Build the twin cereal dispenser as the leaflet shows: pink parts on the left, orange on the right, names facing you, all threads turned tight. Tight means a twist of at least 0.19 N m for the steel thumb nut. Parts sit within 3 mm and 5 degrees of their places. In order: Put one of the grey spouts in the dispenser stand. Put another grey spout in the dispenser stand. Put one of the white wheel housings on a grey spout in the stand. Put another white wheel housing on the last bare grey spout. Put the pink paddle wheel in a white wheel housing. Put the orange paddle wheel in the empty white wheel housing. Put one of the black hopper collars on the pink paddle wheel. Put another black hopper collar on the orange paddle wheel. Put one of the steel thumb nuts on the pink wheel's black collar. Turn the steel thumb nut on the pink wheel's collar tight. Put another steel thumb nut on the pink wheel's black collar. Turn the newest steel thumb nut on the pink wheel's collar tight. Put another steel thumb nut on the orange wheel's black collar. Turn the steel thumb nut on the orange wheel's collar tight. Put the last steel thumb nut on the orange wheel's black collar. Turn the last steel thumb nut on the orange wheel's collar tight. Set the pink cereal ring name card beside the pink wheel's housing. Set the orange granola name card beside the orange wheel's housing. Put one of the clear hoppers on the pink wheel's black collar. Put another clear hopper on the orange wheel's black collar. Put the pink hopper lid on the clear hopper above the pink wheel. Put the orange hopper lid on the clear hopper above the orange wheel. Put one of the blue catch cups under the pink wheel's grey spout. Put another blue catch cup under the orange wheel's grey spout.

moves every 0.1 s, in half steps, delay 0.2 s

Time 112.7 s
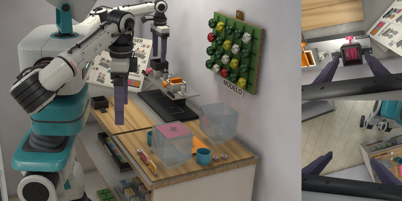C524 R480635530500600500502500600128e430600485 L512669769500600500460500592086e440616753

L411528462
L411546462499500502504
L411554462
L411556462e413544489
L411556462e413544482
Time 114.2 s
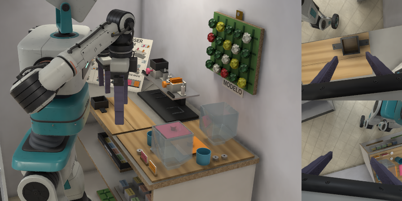C524 R480635531500600500502500600128e430600485 L443704740500600500461500592093e369636735

hold
L500500500500502500500
hold
hold
L498518499e508486507
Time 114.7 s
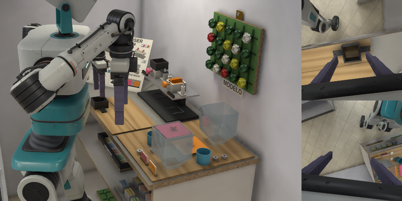C524 R480635531500600500502500600128e430600485 L438707739500600500462500592093e364632730

L498538499499498502500e511472516
L500544500e514468520
L500542500e515470518
L500538500e521474520
L500534500e519476519
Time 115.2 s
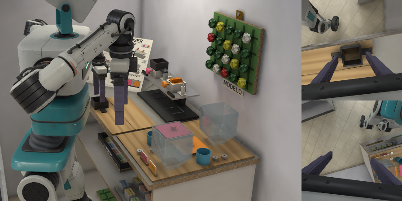C524 R480635531500600500502500600128e430600485 L438715738499600500461500592093e366627733

L500520500e512486512
hold
hold
L500500500500500500460
L500500500500500500460
L500500500500500500460
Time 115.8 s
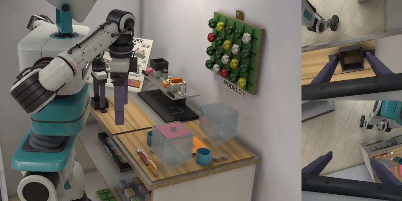C524 R480635530500600500502500600128e430600485 L438721738500600500461500592093e370623737

hold
L500500500500500500460
L500500500500500500490
L500500500500500500490
L500500500500500500490
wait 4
L500482500
L500466500
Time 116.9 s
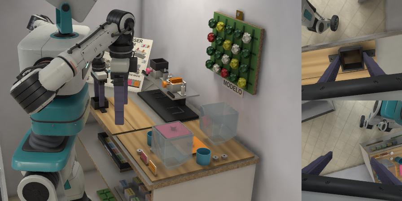C524 R480635530500600500502500600128e430600485 L438721738500600500461500592071e370623737

L498464499
L500468500e489494491
L500480500e492500493
hold
hold
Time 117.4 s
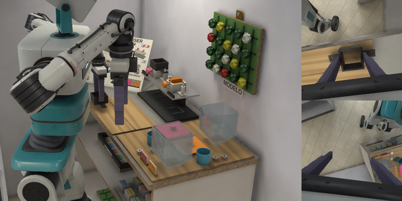C524 R480635530500600500502500600128e430600485 L438713738500600500461500592071e367620735

hold
B500500499
B500500491
B500500477
L503500499 B500500462
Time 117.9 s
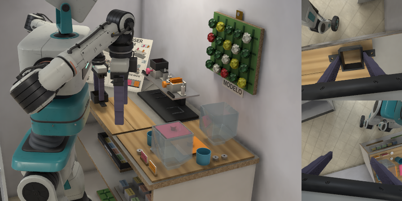C524 R479635530500600500503500600128e430600485 L438712738500600500461500592071e367620735

R498500499 B500500449
R498500499 B500500439
R498500499 B500500433
B500500432
L501500498 B500500436
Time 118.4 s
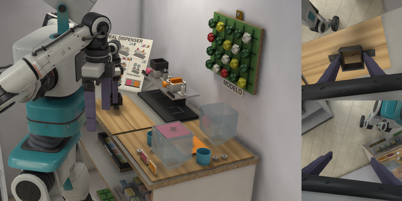C524 R462635518500600500521500598128e408600483 L460713730499600500479500598071e387621740

L501500498501502498500 B500500444
B500500454
L499498502500500500500 B500500468
B500500484
R503500499 L498500503
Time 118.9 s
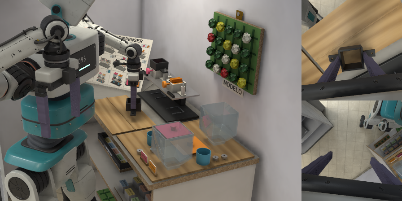C524 R439635509500600500542500591128e377601486 L483713716500600500501500600071e415621741

hold
hold
hold
L502496501
L508476502500498500500
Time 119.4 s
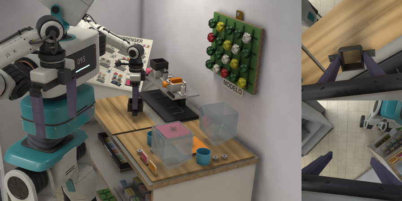C524 R437635508500600500543500590128e373600487 L484713715500600500503500600071e418620741

L515450502500494500500
L521426503500492500500e503496499
L527410505500490500500e508500502
L530402504500488500500e517494506
L532400505499488502500e532492510
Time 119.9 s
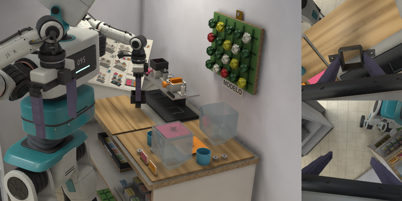C524 R437635508500600500543500590128e373601487 L488700716500600500498500600071e418619741

L535402505499488502500e542494511
L543406507500486500500e551490512
L557418511500484500500e565476512
L574434512500482500500e581466509
L591466515500480500500
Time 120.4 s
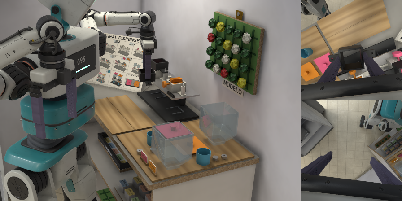C524 R437635508500600500543500590128e373600487 L498672718500600500485500599071e427617743

L599494518500478500500
L601508519501478498500
L596514518502480497500
L571522515501486498500
L541526509501490498500
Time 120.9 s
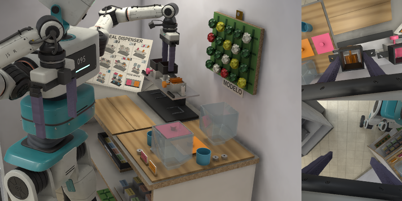C524 R437635508500600500543500590128e373600487 L524667722499600499466501594071e452613744

L519516504
L506504501
hold
hold
hold
L500508500
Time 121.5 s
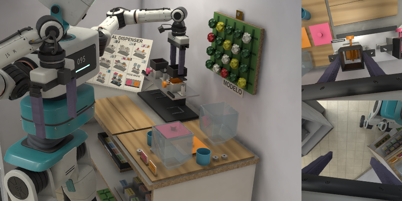C524 R437635508500600500543500590128e373600487 L532671723500600499460500592071e460615743

L499516502
L499520502
L500518500
hold
hold
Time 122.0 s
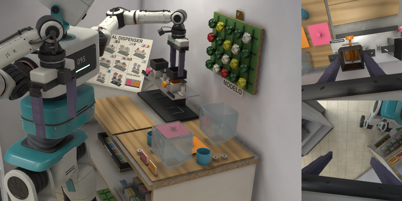C524 R437635508500600500543500590128e373600487 L532675723500600499460500592071e460614743

hold
L500510500
L500518500502498501500
L500518500
L500514500
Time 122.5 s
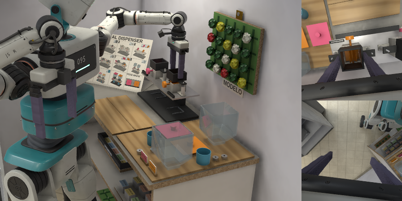C524 R437635508500600500543500590128e373600487 L532677723500600500460500592071e460614743

hold
hold
hold
L500502500500500500515
hold
hold
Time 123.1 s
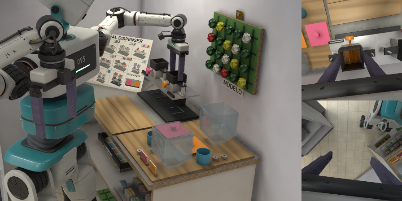C524 R437635508500600500543500590128e373600487 L532679723499600500460500592071e460614743

hold
hold
hold
L500480500
L499460497
L496452491
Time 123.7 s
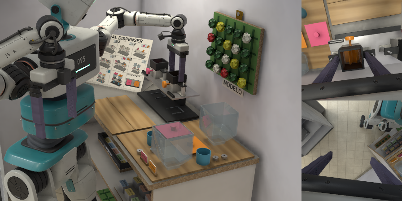C524 R437635508500600500543500590128e373600487 L532679723499600500460500592086e460614743

L490452478500498500492
L480464448500496500500e504510500
L469478423500496500485
L466486409500494500500
L466490405499492502478
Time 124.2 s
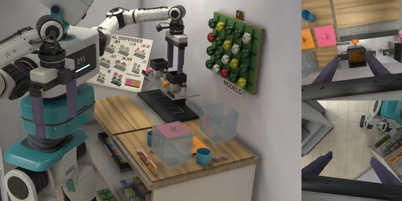C524 R437635508500600500543500590128e373600487 L529667715500600500458500591086e460615743

L472504404499494502500
L481522404499494502493
L491540406499494502500
L499552413497494501494
L499560417497494501500
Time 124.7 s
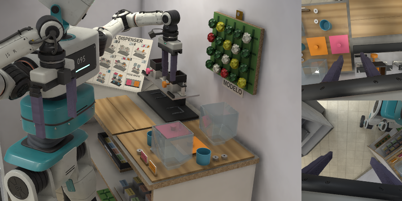C524 R437635508500600500543500590128e373600487 L521669689500600501452499588057e468617741

L493560419498494499495
L481556419498494499500
L470552419498494499497
L460548420500494500500
L453544423499494502496
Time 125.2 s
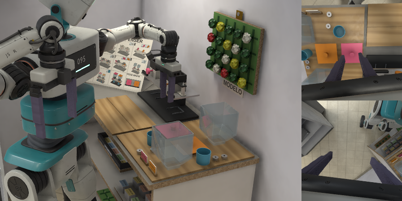C524 R437635508500600500543500590128e373600487 L518685666500600501447500585043e484623734

L448540424497494501500
L445540425498494499497e551536447
L445540425500494500500
L448540424500494500497
L450542428498494499500
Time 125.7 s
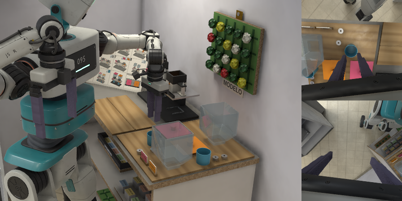C524 R437635508500600500543500590128e373600487 L504697644500600501442500581036e499634721

L454542433498494499500
L467538447
L481530463499498502500
L491516480
hold
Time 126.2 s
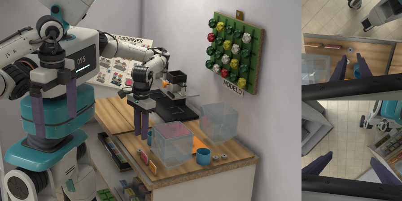C524 R437635508500600500543500590128e373600487 L492708627500600501438500579033e510648700

L500500500
hold
L500500500
hold
L500512500
L500532500
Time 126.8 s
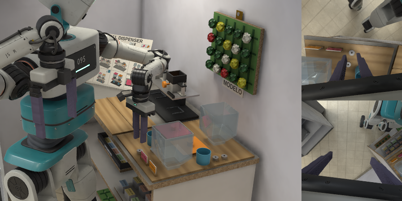C524 R437635508500600500543500590128e373600487 L491709625500600500438500578033e510650697

L499544502498500499500
L502546501e491510506
L502544501
L500540500
L500530500
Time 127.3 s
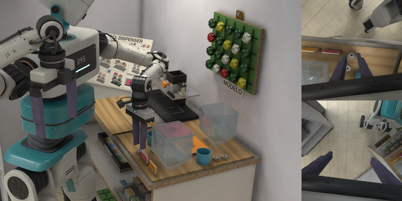C524 R437635508500600500543500590128e373600487 L491718625500600500438500578033e508652698

hold
hold
L500500500500500500467
L500500500
hold
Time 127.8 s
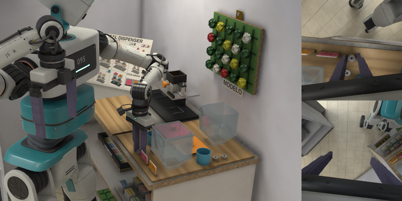C524 R437635508500600500543500590128e373600487 L491724625500600500438500578033e507655699

hold
hold
hold
hold
hold
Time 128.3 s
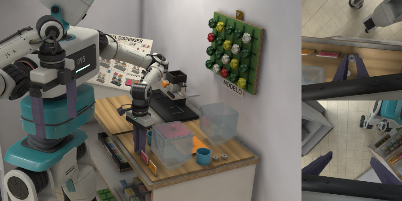C524 R437635508500600500543500590128e373600487 L491724625500600500438500579023e507655699

L500474500500498500500
L500444500500496500500
L500418500500494500500
L500402500500492500500
L500396500502490501500e525456485
L500394500502490501500e527448479
